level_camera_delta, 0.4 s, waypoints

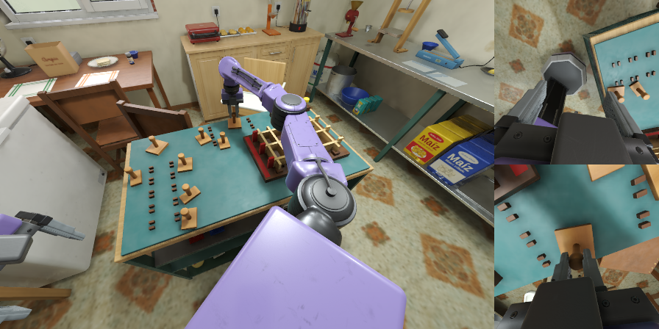R -66 486 701, 0 100 0, -99 0 -11, 22. L -321 310 32, 0 100 0, 16 0 99, 94. Base. Head -52 52. Camera 560, 0 78 62, 100 0 0

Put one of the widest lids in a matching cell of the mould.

R542413488500518500478 L500500500
